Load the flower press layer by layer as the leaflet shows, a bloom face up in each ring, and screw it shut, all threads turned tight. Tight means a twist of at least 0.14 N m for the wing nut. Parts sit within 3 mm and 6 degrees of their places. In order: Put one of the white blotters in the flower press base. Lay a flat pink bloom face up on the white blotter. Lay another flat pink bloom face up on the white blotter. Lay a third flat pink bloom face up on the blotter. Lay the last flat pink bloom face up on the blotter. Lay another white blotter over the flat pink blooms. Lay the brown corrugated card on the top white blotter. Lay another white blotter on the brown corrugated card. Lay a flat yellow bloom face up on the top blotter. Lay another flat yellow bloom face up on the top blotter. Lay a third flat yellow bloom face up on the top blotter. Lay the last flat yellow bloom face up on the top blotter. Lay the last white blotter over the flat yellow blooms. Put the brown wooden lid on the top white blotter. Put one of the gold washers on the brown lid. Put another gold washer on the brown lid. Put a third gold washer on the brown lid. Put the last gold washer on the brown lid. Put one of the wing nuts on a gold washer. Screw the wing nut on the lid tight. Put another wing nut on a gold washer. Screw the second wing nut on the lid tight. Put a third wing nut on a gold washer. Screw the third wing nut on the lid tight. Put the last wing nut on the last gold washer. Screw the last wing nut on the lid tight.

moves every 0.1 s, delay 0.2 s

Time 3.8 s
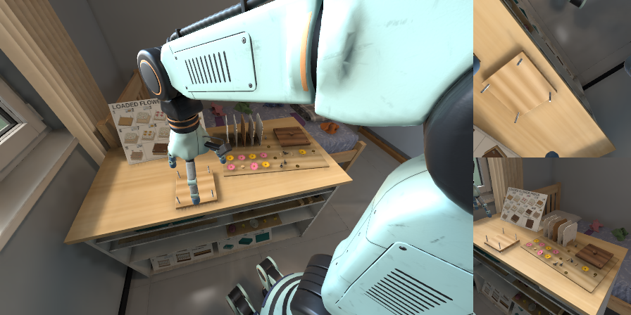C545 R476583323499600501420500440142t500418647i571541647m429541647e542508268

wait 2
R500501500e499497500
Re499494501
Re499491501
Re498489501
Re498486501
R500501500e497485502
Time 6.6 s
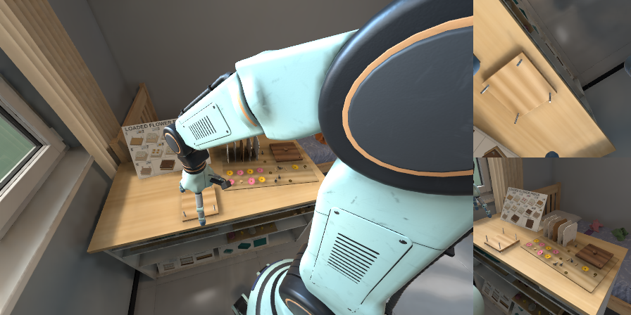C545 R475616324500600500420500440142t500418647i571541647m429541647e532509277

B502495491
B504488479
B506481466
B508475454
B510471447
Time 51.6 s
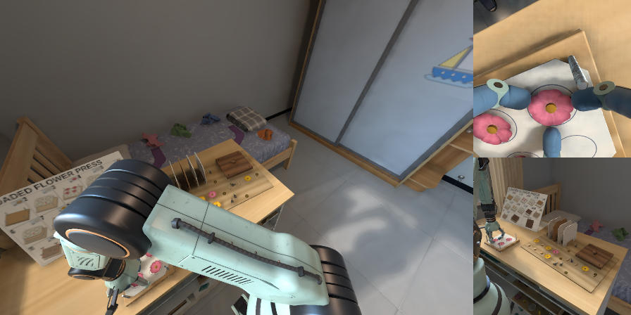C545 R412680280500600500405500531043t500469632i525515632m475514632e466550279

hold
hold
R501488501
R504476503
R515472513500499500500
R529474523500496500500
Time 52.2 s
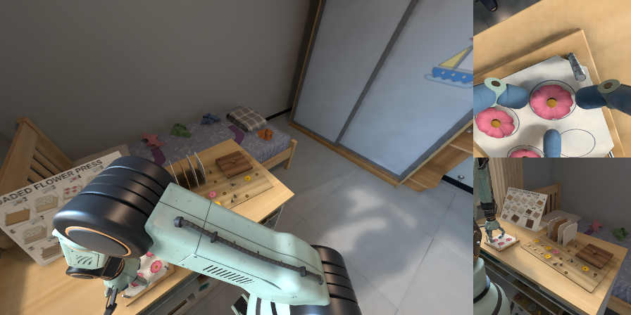C545 R413677280500600500405500531047t500468632i527516632m473516633e467548279

R539480531500493500500
R544485536500491500500
R546489537500491499500
R547489539500490499500
R547489538500490499500
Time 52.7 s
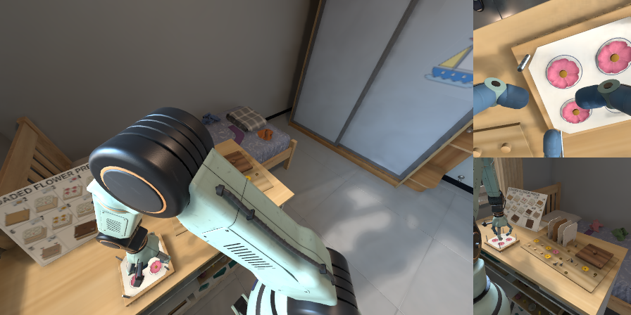C545 R431665295499600500402499520047t500468632i527516632m473516633e480534285

R547489538500490499500
R547489539500490499500
R545490540501490499500
R541494545501490499500
R534499549500491499500
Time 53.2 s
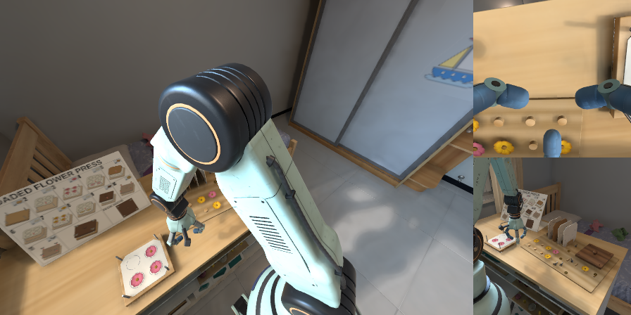C545 R457659317499600499400499502047t500468632i527516632m473516633e497525294

R524506554500491500500
R515511557501490500500
R506516558501490499500
R499520558501490499500
R495521554501491500500
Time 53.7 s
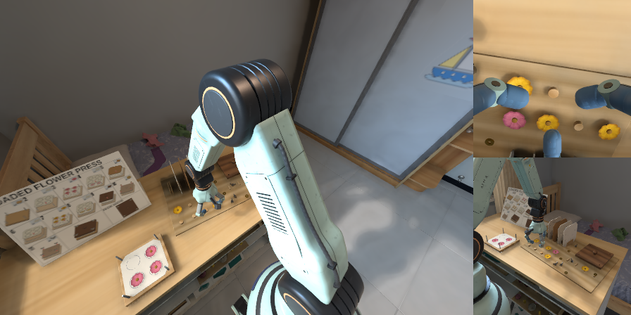C545 R471661345499600499402499483047t500468632i527516632m473516633e505527307

R495521548501492500500
R496521534501493500500
R497519517501495500500
R498512506
R499504502
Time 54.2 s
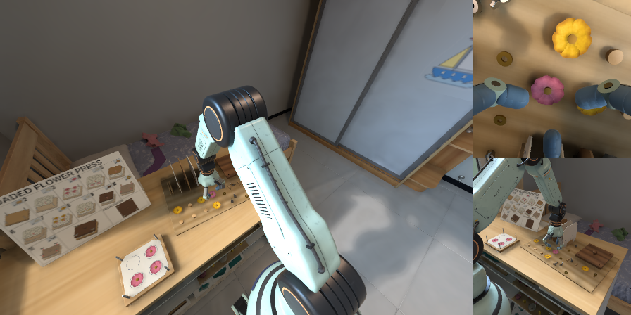C545 R470672369500600499405500468047t500468632i527516632m473516633e501542324

hold
R500501500
hold
hold
R501509500
R501518500
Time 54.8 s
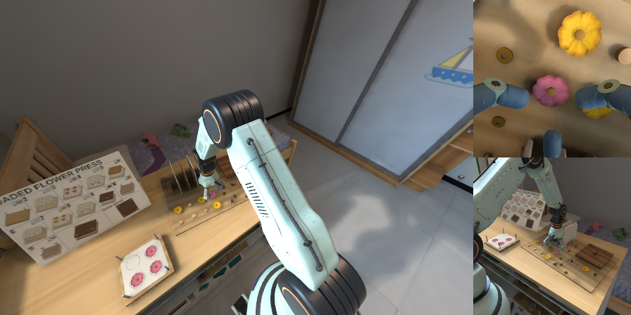C545 R470674370500600500406500467047t500468632i527516632m473516633e500544326

R500519501
R500515501
R500508500
hold
R500500500
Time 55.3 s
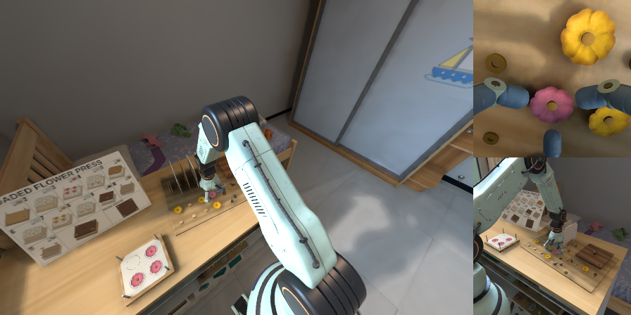C545 R470682370500600500406500467047t500468632i527516632m473516633e499549329

Rt500504500i496498500m504497500
hold
Rm504497500
Rt500506500i496498500m505498500
Ri496498501m505498500
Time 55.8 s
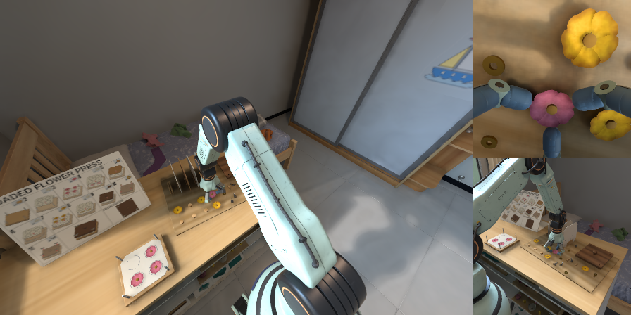C545 R470682370500600500406500467040t500472632i524514632m476514633e498550329

Rt500501501i496498501m505498500
Rt500500499i498498498m502498498
Rt500502498i496497497m504497497
hold
hold
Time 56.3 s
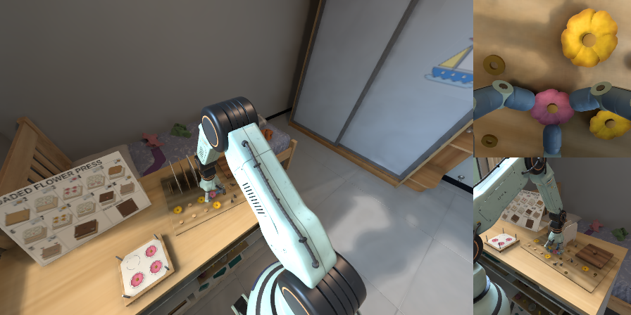C545 R470682370500600500406500467034t500474633i522513632m479512633e498549329

R500490498m502499499
R500479492
R499478473500502500500
R498482454500505500500
R497483444500506500500
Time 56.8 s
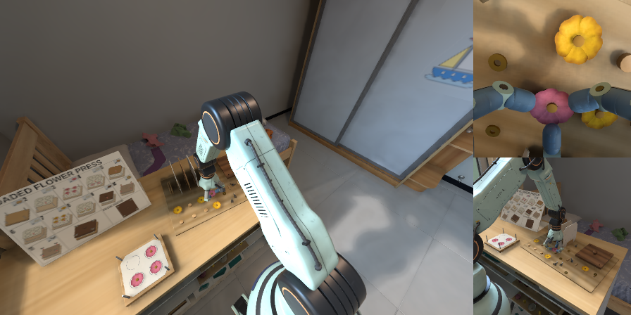C545 R470676367500600500405500467033t500475632i521512632m480511632e499546326

R495485441500506500500
R488487442499506499500
R478489445499506499500
R467492450499506500500
R458495456499506500500
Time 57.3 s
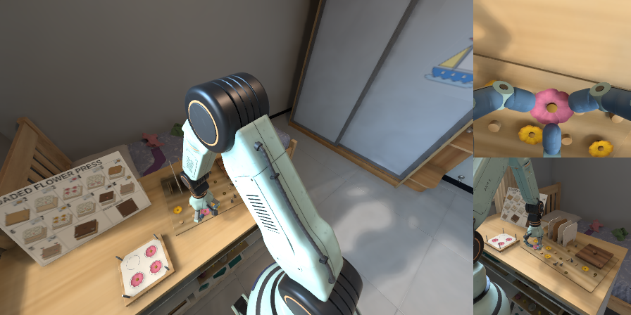C545 R465668337500600501402500478033t500475632i521512632m480511632e499532310

R451498463499506500500t500504498i496496498m503498499
R448501467499506500500
R446502469499506501500
R444501469500506501500
R445501470500506500500
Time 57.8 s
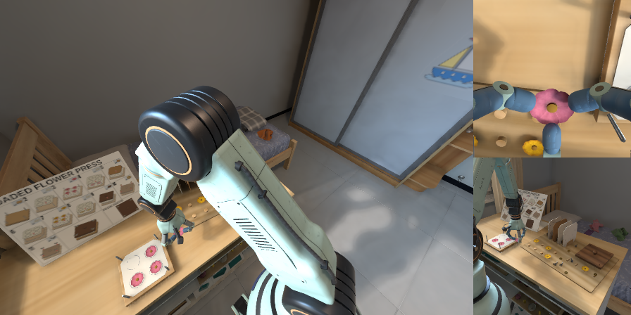C545 R441667315501600501401501490032t500475632i521512632m480511632e488532297

R446501470499506501500
R450501471499506501500
R454501474500505501500
R463501480500504501500
R476501487500503501500
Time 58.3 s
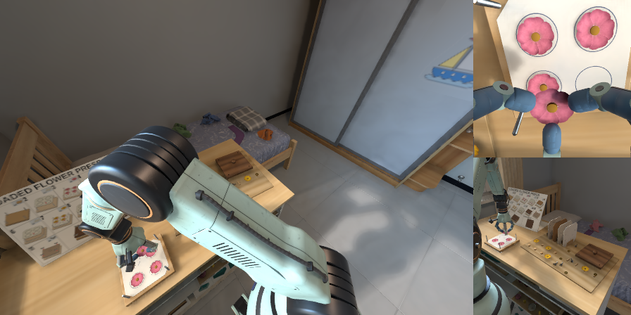C545 R412667298501600500400501501032t500475632i521512632m480511632e473542288

R488500493t500503499i497496498m502499499
Ri498497498m501499500
Rt500502499
hold
hold
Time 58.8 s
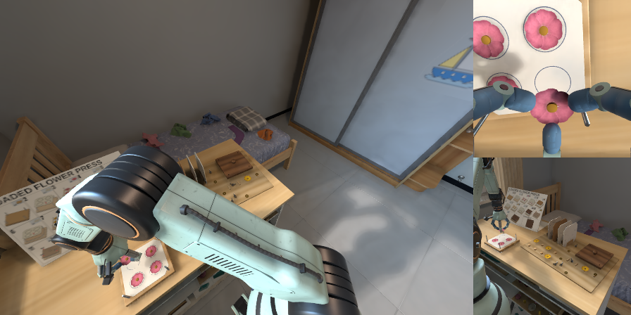C545 R403667293500600500400500505032t500475632i521512632m481511632e468548284

hold
R500508500
R500517501
R499523501
R500525501
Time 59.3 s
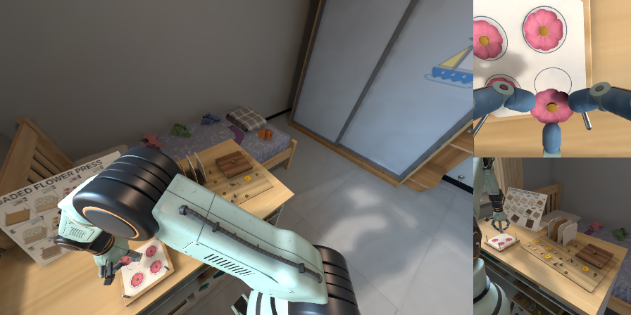C545 R403671293500600500400500505032t500475632i521512632m481511633e467550284

R500521500
R500515500i498498499
R501508500t500501500i499499500m500499500
Rt500499500i501501500m499501500
R500500500t500496500i503502500m497502500
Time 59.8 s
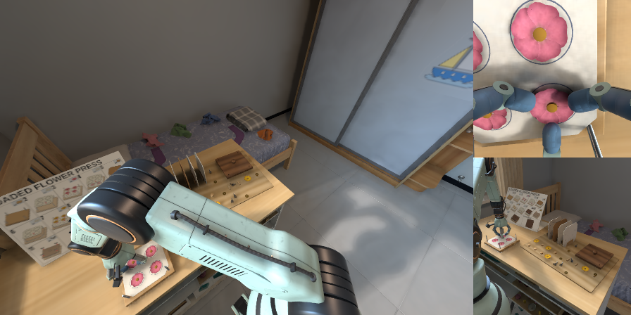C545 R403680293500600500400500504032t500475632i521512632m481511633e463556285

Rt500494500i505503500m495503500
Rt500495500i505503500m493504500
hold
hold
Ri501500501
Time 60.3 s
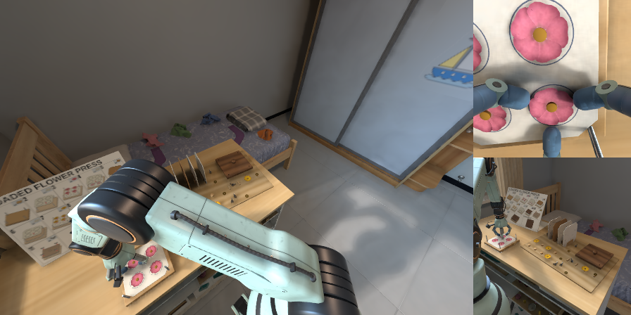C545 R403680293500600500400500505044t500469632i526515632m475514633e463556285

hold
hold
R500491501
R500483501
R501481503
R501485504
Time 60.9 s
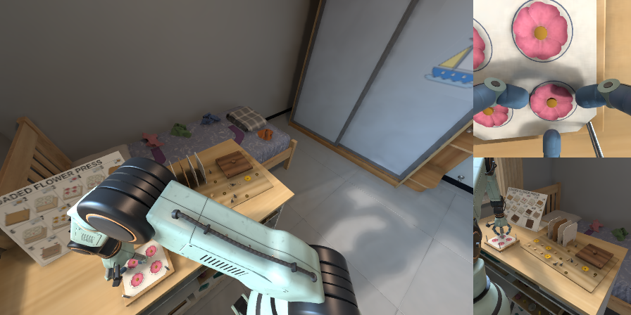C545 R403676294500600500400500505047t500468632i528516633m473515633e465554285

R501491503
hold
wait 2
Rt500498503i502501502m498501502
Rt500489509i511507509m489507509
Rt500471515i526516515m473516515
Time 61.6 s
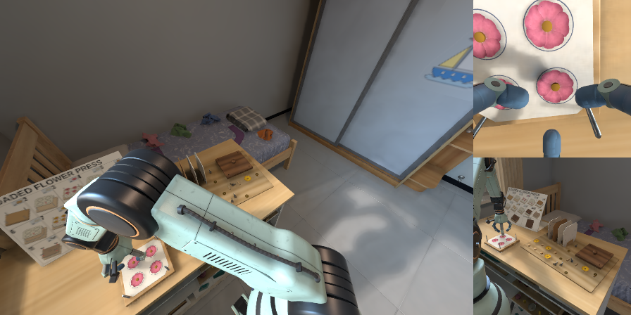C545 R403672295500600500400500505047t500468632i528516633m473515633e466551285

Rt500461512i535520512m465520512
Rt500463504i530517504m470518504
Ri518510499m482511499
hold
Ri503502499
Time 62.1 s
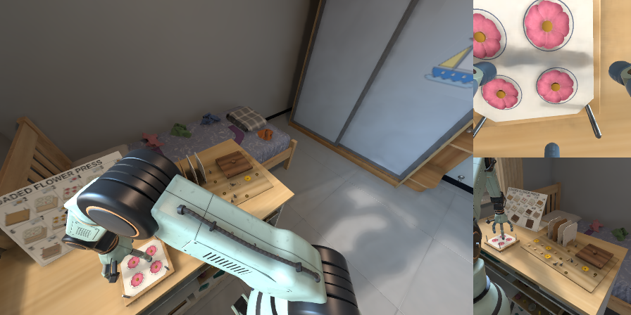C545 R403672295500600500400500505129t500427648i563536648m437536648e466551285

Rm499500500
R500495500t500513500i490494500m510494500
R500487501
R501478507t500511499i491495499m509495499
R504474517500499500500t500506499i492495499m509495499
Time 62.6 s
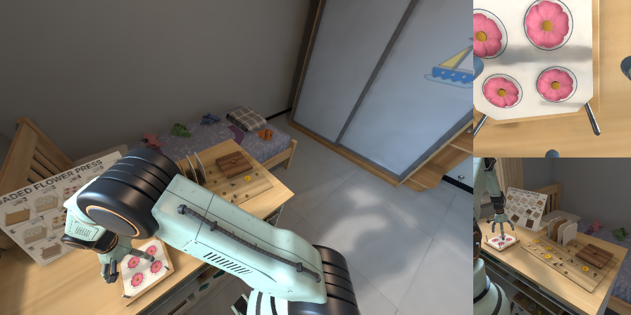C545 R403670295500600500400500505133t500426647i565537648m435538647e467550285

R506474528500497500500t500505500i491495500m510494500
R508478538501494500500t500505500i490494500m510494500
R510481545502492499500t500505500i490494500m510494500
R510482546502491500500t500507500i490494500m510494500
R509483545502491500500t500508500i490494500m510494500
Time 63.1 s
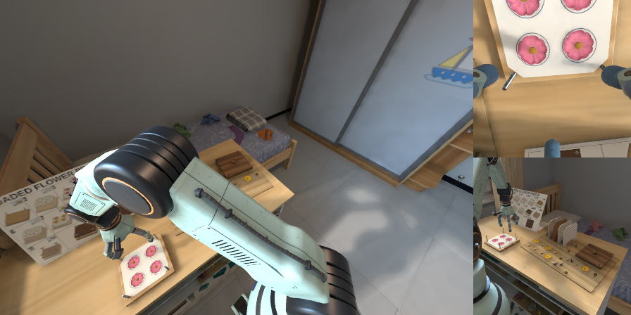C545 R406657309499600501400499498103t500437647i551529647m450529647e473544290

R510483546503491500500t500509500i490494500m510494500
R510483546503491500500t500509500i489494500m510494500
R510483546503491500500t500508500i489494500m510494500
R510484546503492500500t500511500i489494500m510494500
R510485547502492501500t500512500i489494500m511494500
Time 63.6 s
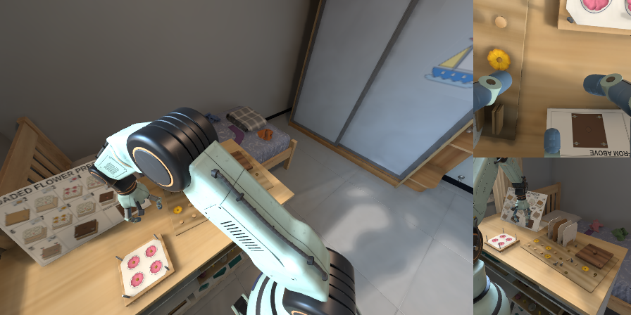C545 R412647337499600506402500479068t500451647i534519647m466519647e481541301

R511488548502491501500t500512500i489494500m511494500
R511490547503491500500t500512500i495497500m505497500
R511492548503491500500t500512500i496498500m504497500
R510494548502492501500t500506500i498499499m502499499
R510496546502492501500t500502499i493496498m507496498
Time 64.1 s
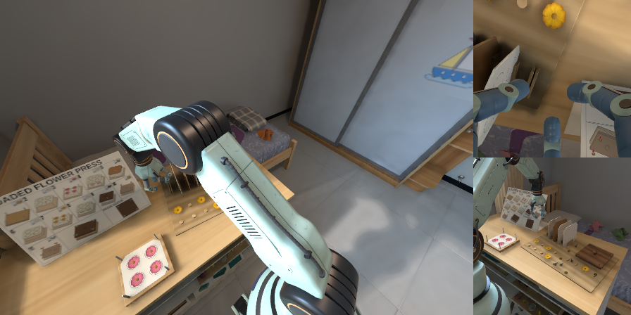C545 R418640364496599509407500463037t500470647i522512647m478513647e485544311

R509498541502493501500t500505500i499499500m501499500
R507499532502494501500t500503499i497499499m502499499
R505499524502496501500t500506499i495497498m505497498
R503500514501498501500t500501501i502501501m499501501
R501500506501499500500
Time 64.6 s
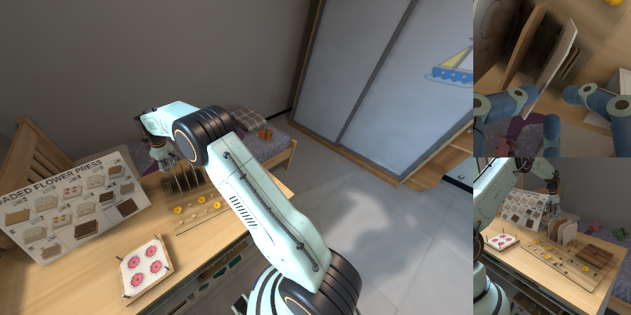C545 R422639383494599511412500452027t500476646i517510646m482510646e486550319

Rt500499501
hold
hold
R498509499t500506500i495497500m504497500
R496518499
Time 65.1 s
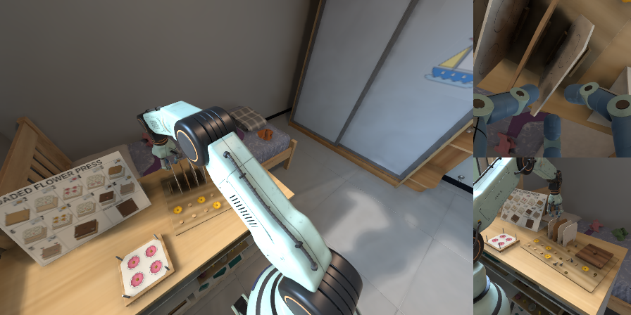C545 R423639386493599512413500451029t500477647i519511647m481511647e487551321

R497520500t500502499i498499499m502499499
R499517500t500506498i493496497m508496497
R500510500t500501500i499499500m501500500
Ri500500501m500500501
R500500500
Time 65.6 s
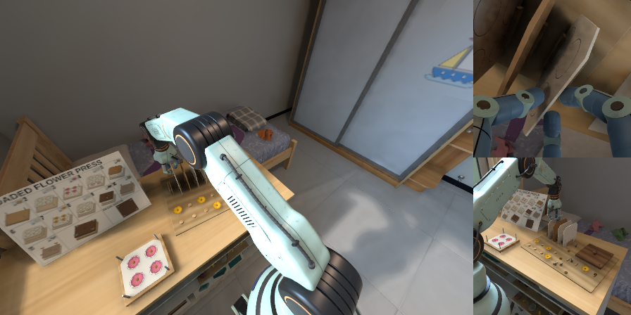C545 R422647385494599512413500451015t500484646i513508645m487508645e485555322

Rt500504500i496498500m503498500
Rt500505500
Rt500505500i495497500m504497500
Rt500505500i496498500m504498500
Rt500505500i496498500m504498500
Rt500500499i495497500m504498500
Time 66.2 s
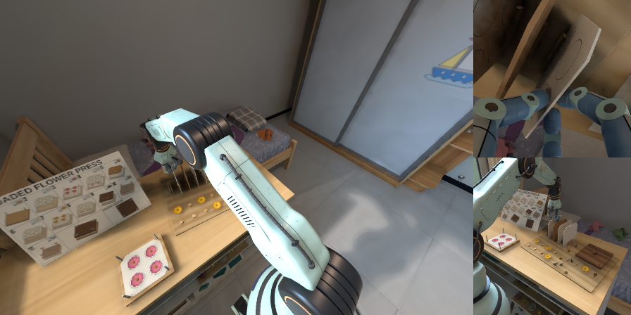C545 R422647385493599512413500451009t500488647i510506647m489506646e485555322

Ri495496500m500499500
Rt500507497i493495496m506496496
Rt500518491i483489486m518489487
Rt500526485i474484476m527484477
Rt500525484i473483474m528483476
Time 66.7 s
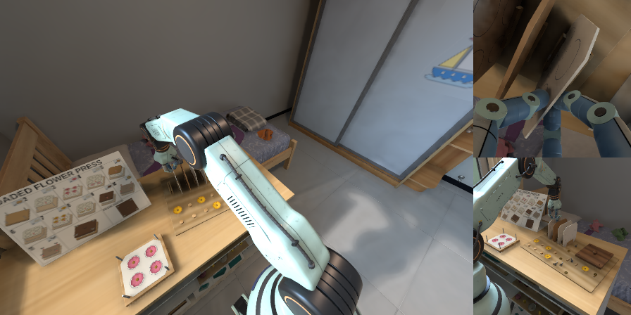C545 R422647385493599512413500451003t500489647i506504648m492505647e485555322

hold
hold
R500488500
R500474499
R500461495
R501455487498502501500
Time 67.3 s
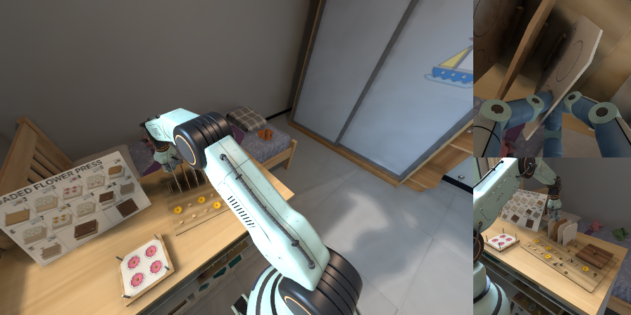C545 R422646385493599512413500451000t500492646i504504646m494504645e485554322

R502464471491513504500
R504478457483525507500
R505489451476531508500
R505496449472534506500
R505501449470535503500
